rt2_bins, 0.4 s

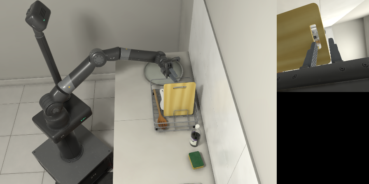R 573 591 289, 91 -40 10, -8 8 99, 30. Camera 1271 -373 1630, -46 43 -78, 73 68 -6

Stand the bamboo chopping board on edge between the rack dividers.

0 91 144 129 128 128 128 186
